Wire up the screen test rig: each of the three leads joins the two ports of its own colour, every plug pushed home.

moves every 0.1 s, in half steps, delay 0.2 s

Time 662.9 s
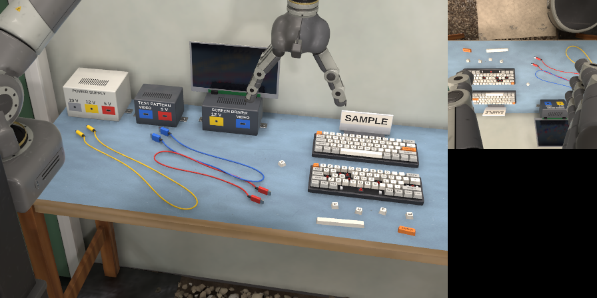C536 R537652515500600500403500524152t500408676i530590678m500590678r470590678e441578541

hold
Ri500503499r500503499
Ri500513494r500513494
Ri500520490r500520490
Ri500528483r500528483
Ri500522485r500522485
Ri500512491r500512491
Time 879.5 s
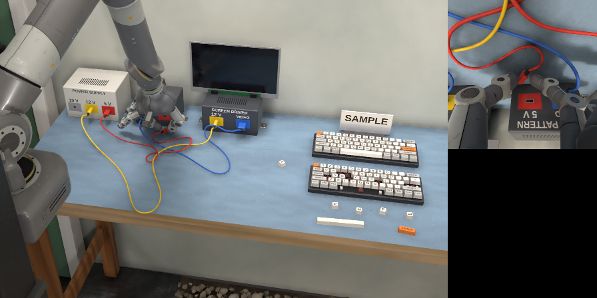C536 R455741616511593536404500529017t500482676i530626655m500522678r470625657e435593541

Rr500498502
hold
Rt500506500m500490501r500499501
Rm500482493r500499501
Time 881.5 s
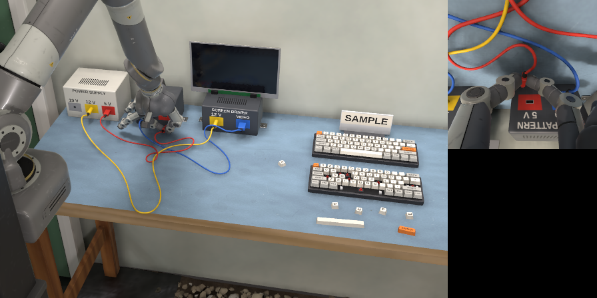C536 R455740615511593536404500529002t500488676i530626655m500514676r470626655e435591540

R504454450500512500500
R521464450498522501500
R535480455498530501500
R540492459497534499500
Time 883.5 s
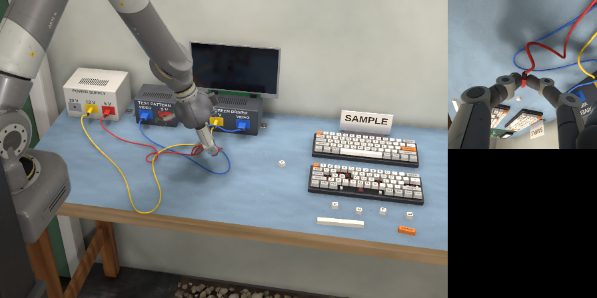C536 R492727570534594505487500599002t500488676i530626655m500514676r470626655e426580533

R544510461500536500500
R543510464500534500500
R542512462500534500500
R544512461500534500500
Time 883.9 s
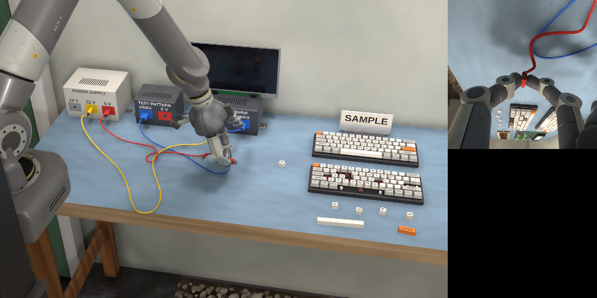C536 R502730561533594495514500599002t500488676i530626655m500514676r470626655e430584534

R542512462500534500500
R537522468500530500500
R527534476500522500500
R515536486500512500500
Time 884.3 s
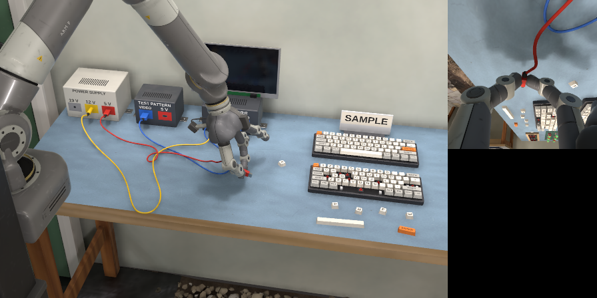C536 R512732553530594487540500591002t500488676i530626655m500514676r470626655e436589535

R505530497
R498522501
R498516501
hold
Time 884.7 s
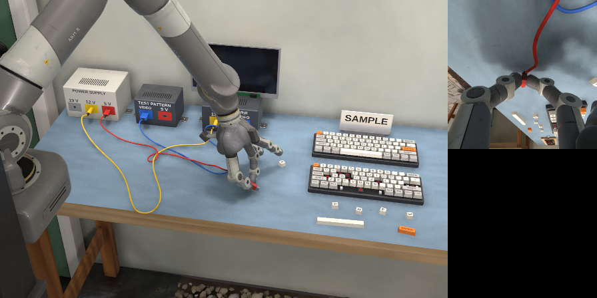C536 R515740549528594483550500587002t500488676i530626655m500514676r470626655e441595538

R500502500
hold
hold
hold
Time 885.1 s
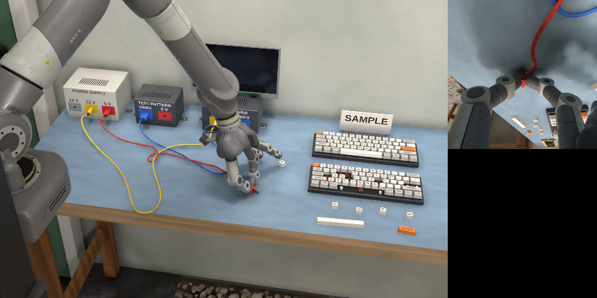C536 R515742549529594484550500587002t500488676i530626655m500514676r470626655e442596539

Rt500491500i500495505m500510499r500490508
Rt500485499m500508498r500483513
Rt500484499m500508498r500482513
Rt500490500m500509501r500481512
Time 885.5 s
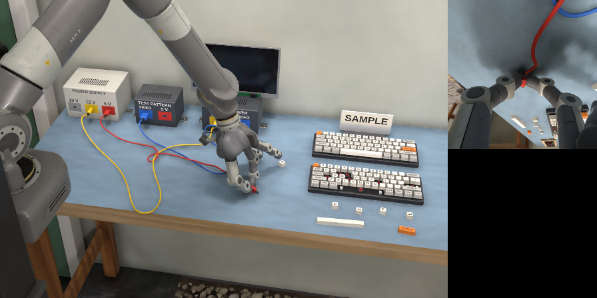C536 R515742549529594484550500587004t500488676i530625656m500515676r470624657e442596539

Rt500501501m500505503r500481510
Rt500506501m500502503r500480509
Rm500499502r500480508
Rm500498501r500480507
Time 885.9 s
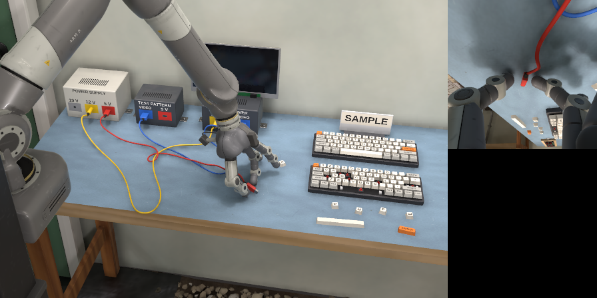C536 R515742549529594484550500587028t500475675i530621660m500526675r470601673e442596539

Rt500502500r500479506
Rr500479505
Rr500479503
Rr500479502
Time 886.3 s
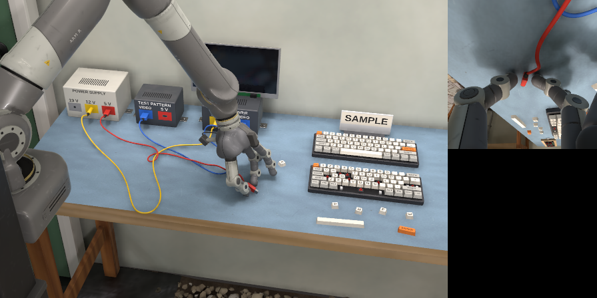C536 R515742549529594484550500587021t500480676i530621660m500525678r470577682e442596539

R500496500r500479501
R500482500r500479500
R500468500502502503500r500479498
R506466499507504512500r500479497
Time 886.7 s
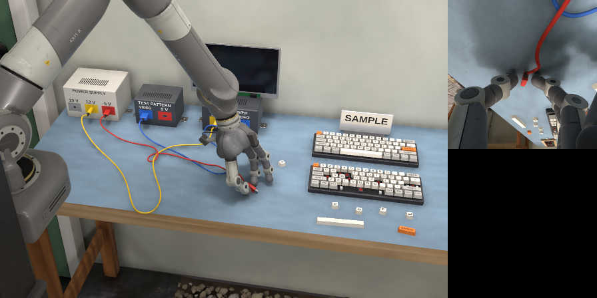C536 R515742549529594484550500587020t500481676i530621660m500525678r470551685e442596539

R515470498511508521500r500480496
R521480496514510527500r500480495
R520488497517510527500r500482494
R518492498518510524500r500487494
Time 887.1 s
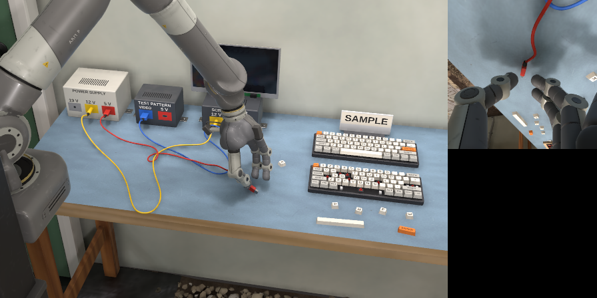C536 R516735549520597487553500585020t500481676i530621660m500525678r470526683e446592529

R515494498515508521500r500492496
R509496499510504513500
hold
R500500500
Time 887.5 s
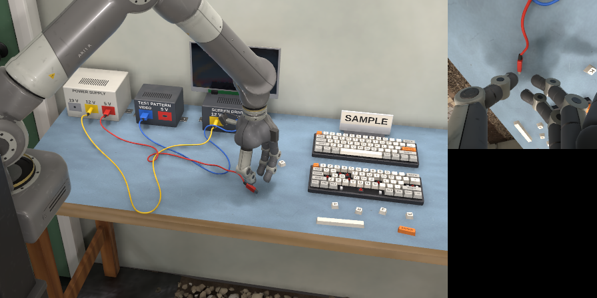C536 R520733549502600498558501581020t500481676i530621660m500525678r470508676e457594517

hold
hold
hold
R488504507510504494500
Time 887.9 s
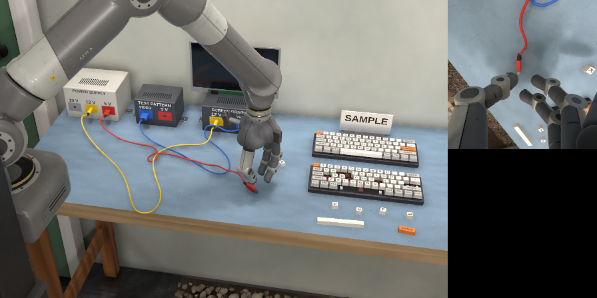C536 R520733549500600500559500581020t500481676i530621660m500525678r470506675e458595515

R479510515518508487500
R480514513514506489500
R486518508509504492500
R496518505
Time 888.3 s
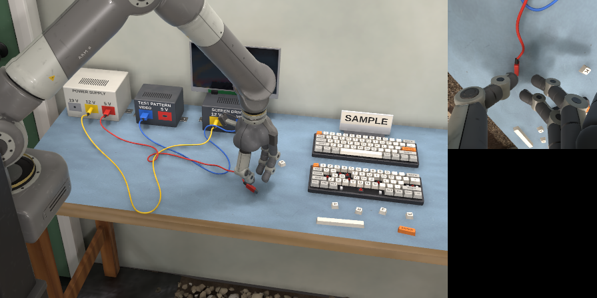C536 R518734551505600506561492579020t500481676i530621660m500525678r470506675e457592513

R498512501
R498510501
R500508500
R500506500
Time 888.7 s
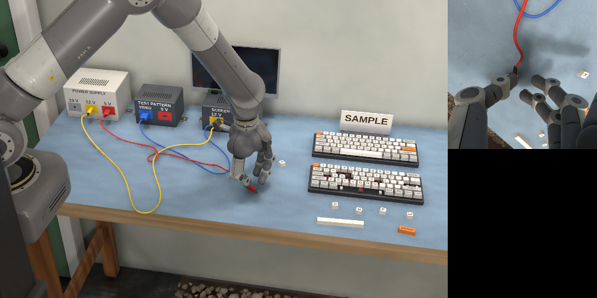C536 R517737552509599510562487577020t500481676i530621660m500525678r470506675e457592513

R499502498
R499500498502500499500
hold
R500500500
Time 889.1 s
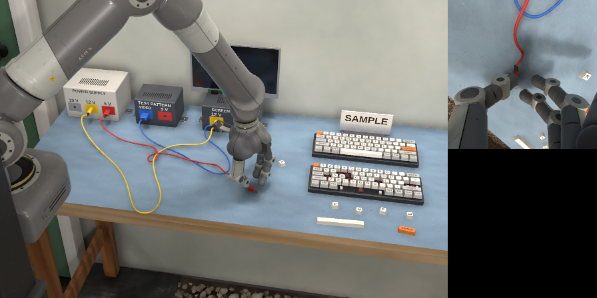C536 R517739552509599510562487577020t500481676i530621660m500525678r470506675e457593513

hold
hold
R500502500
hold
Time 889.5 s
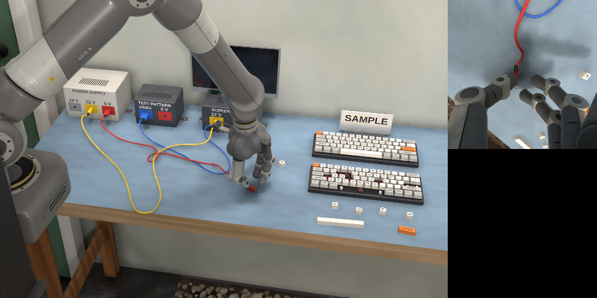C536 R517739552509599511562486577020t500481676i530621660m500525678r470506675e458593512

hold
Rt500501500
hold
hold
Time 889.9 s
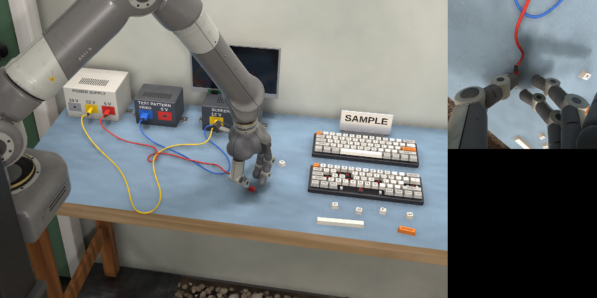C536 R517739552509599511562486577020t500481676i530621660m500525678r470506675e458593513

hold
hold
Rt500499500
R500496500t500498500
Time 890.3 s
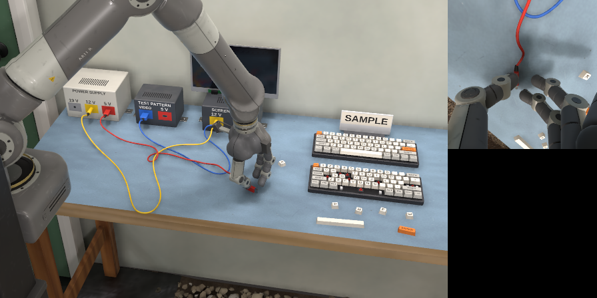C536 R517739552509599511562486577019t500482676i530621660m500525678r470506675e458593513

R500492500
R501490502500504500500
R502492503500508500500t500500501
R500498504500510500500t500501500
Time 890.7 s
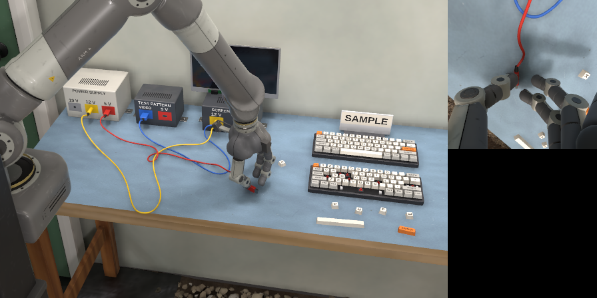C536 R517738552509599511562486577020t500481676i530621660m500525678r470506675e457592512

R500504504500508500500
R501506502
R500508500
hold
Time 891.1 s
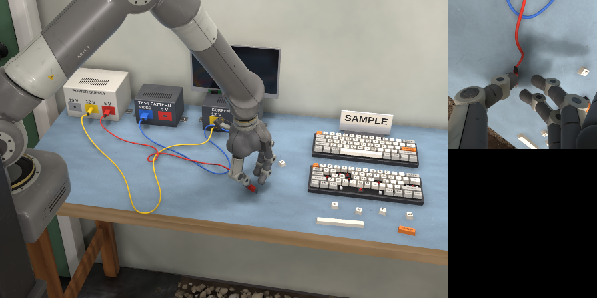C536 R517738553510599510567486573020t500481676i530621660m500525678r470506675e456592514

R500504500
hold
hold
hold
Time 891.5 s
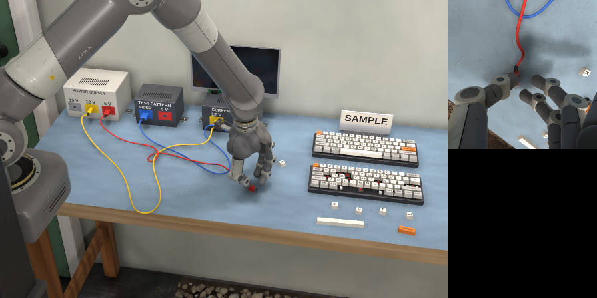C536 R517739553510599510567486573020t500481676i530621660m500525678r470506675e457593514

R495502496499508503500
R493506493498514504500
R490508492494510506500
R490508492491504508500
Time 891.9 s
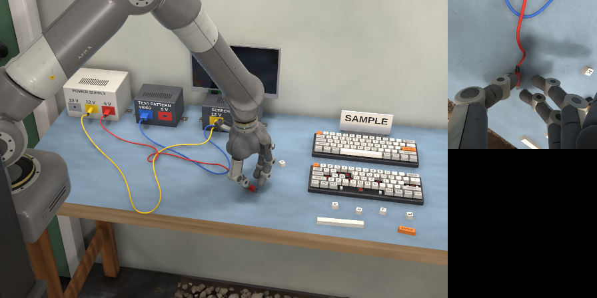C536 R516739552509599510570487570020t500481676i530621660m500525678r470506675e457593515

R491514489489500512500
R490520487489500512500
R492516491
hold
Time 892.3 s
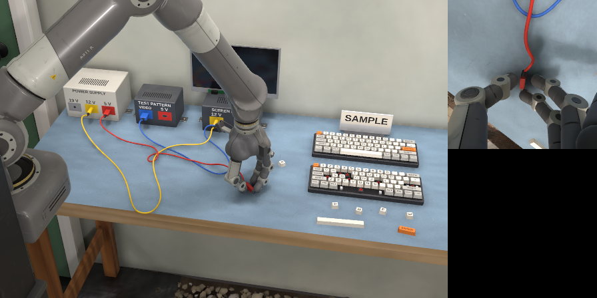C536 R514742550502600502572497569020t500481676i530621660m500525678r470506675e457596518

Rt500497502
Rt500494503
Rt500492503
Rt500491504
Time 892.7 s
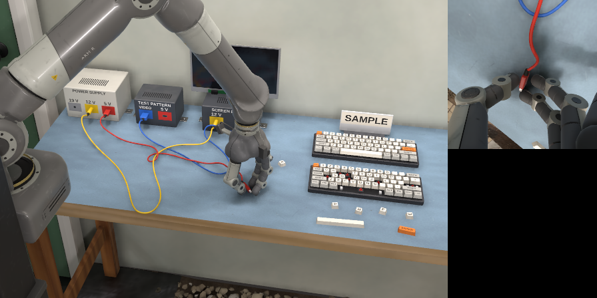C536 R513743549500600500573499569018t500483675i530621660m500525678r470506675e458597519

R499506498502500499500t500490503
Rt500489503
hold
R496508498t500491502
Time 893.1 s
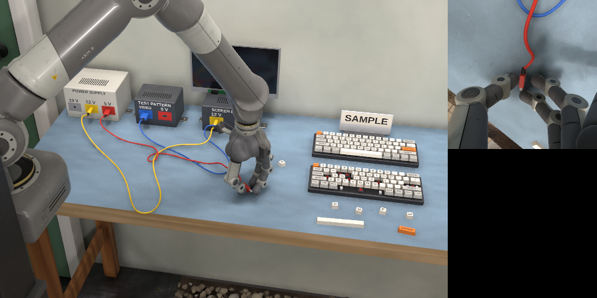C536 R514742550501600501573499569020t500481676i530621660m500525678r470506675e458597519

Rt500493502
Rt500495501
Rt500497501
Rt500499501
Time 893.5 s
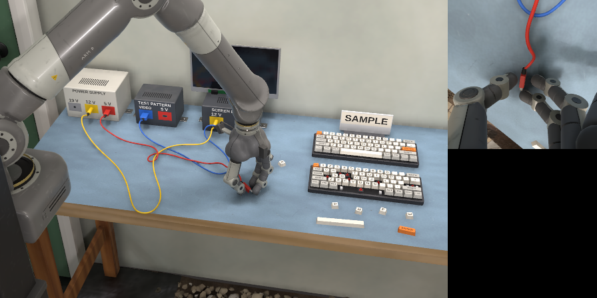C536 R514742550501600501573499569021t500480676i530621660m500525678r470506675e458597519

Rt500500501
Rt500500501
Rt500500502
Rt500499502
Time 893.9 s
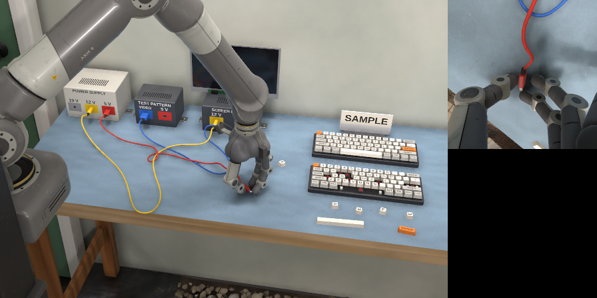C536 R513742549501600501573499569019t500482675i530621660m500525678r470506675e458597519

Rt500498502
Rt500497502i500503497r500506503
Rt500495501i500505495r500512501
Rt500494501r500516504
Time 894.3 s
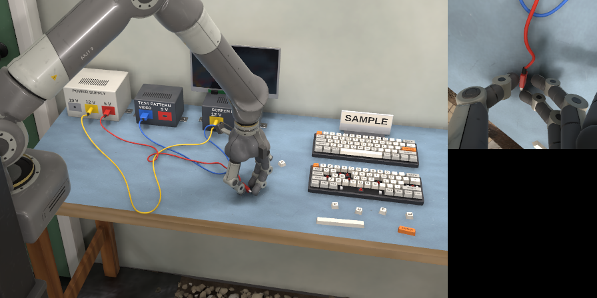C536 R513742549501600501573499569019t500483676i530621660m500525678r470506675e458597519

Rt500493501r500520505
Rt500493501r500520505
Rr500520504
Rt500496501r500520503
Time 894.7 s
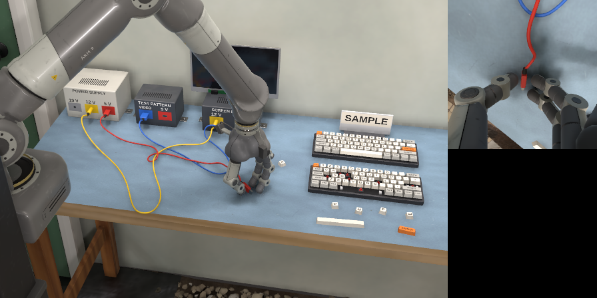C536 R513742549501600501573499569020t500481676i530626656m500525678r470521679e458597519

Rt500499500r500520503
Rt500504500r500520503
Rt500507499r500520502
Rt500510499r500520502
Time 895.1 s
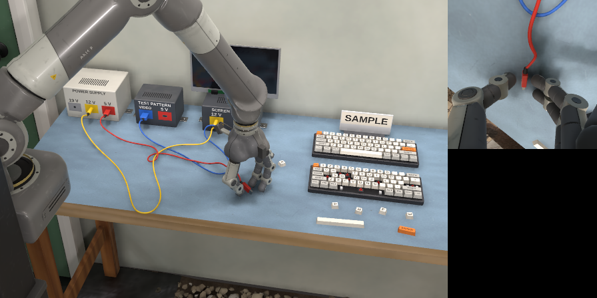C536 R513742549502600501573498568023t500478676i530626655m500525678r470531680e457596519

Rt500505499r500520501
Rt500499500r500520501
Rr500520500
R499502503499498503500t500496501r500520500
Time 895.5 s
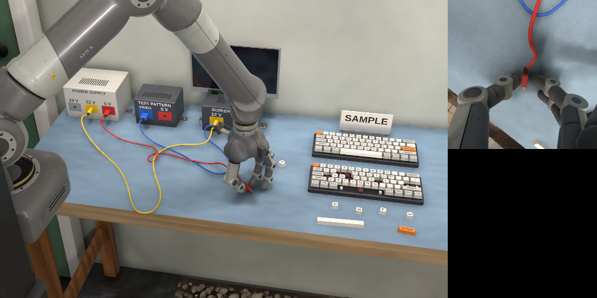C536 R513742549502600501573498568016t500485675i530626655m500525678r470542680e457596519

R499494503r500520499
R495486508499500503500r500520498
R488482515499504503500t500499500r500520496
R483484518499506503500r500520495
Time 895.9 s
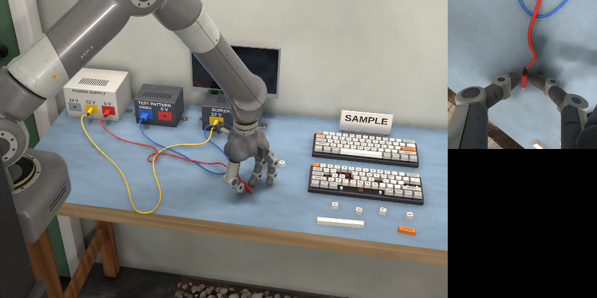C536 R513741549501600501573498569019t500482676i530626655m500525678r470564680e457596519

R483488518r500520494
R489492512498502501500r500520493
Rr500518493
R500500500500502500500r500514494
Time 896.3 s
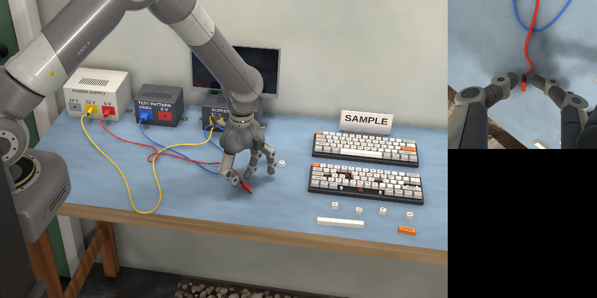C536 R510738553500600500575500566020t500481676i530626655m500525678r470588675e454594521

Rr500510496
Rm500498501r500499502
Rr500501501
Rm500498500r500508496
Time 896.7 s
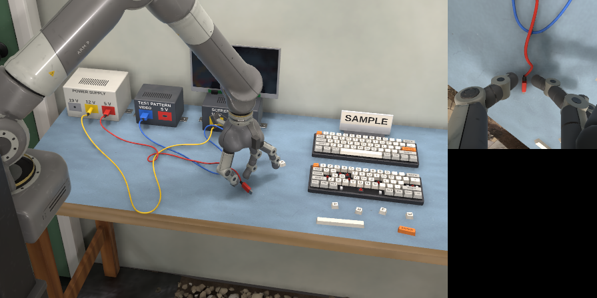C536 R509738553500600500575500566020t500481676i530626655m500524678r470605668e453594522

Rr500511494
Rr500510494
Rr500508495
Rr500506496
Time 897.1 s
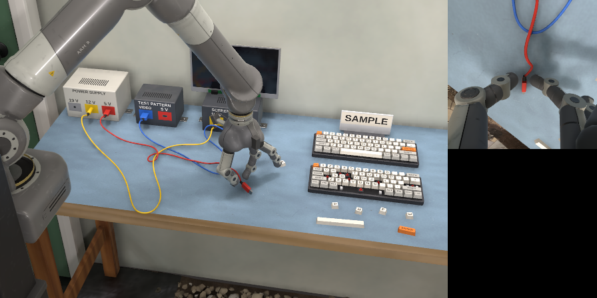C536 R509738553500600500575500566018t500481676i530626655m500522678r470612665e453594521

Rr500506496
Rr500505497
Rr500505497
Rr500505496
hold
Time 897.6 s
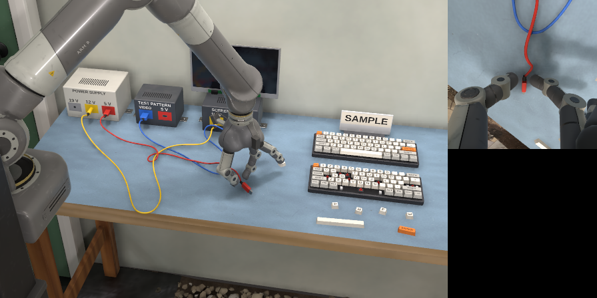C536 R509738553500600500575500566018t500481676i530626655m500522678r470622659e453594521

hold
R505506504492498510500r500503497
R509510506486498518500
R510514508486498518500
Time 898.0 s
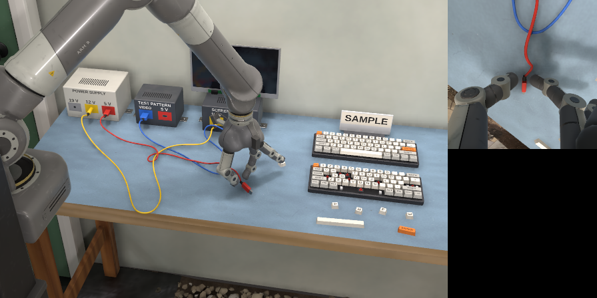C536 R509738553499600499575501566018t500481676i530626655m500522678r470623658e453594521

R508512505487500513500
R504508502493500507500
R501508502
R500506500
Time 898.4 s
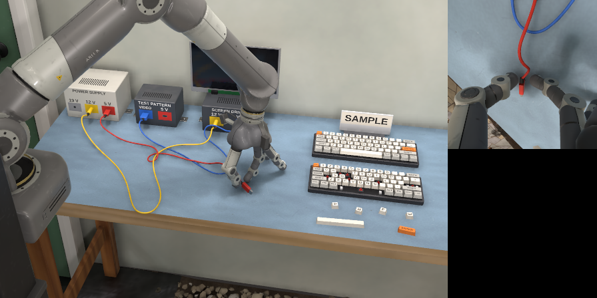C536 R511741554487599489574517565018t500481676i530626655m500522678r470625657e458603527

R500502500500500500500
hold
Rm500501501
Rm500491501
Rm500482493
hold
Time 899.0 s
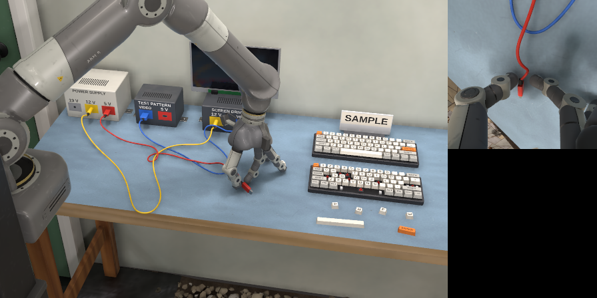C536 R511742554487598488573518566017t500481676i530626655m500522678r470625657e459605527

hold
Rm500494497
Rt500502499m500494497
Rt500503499
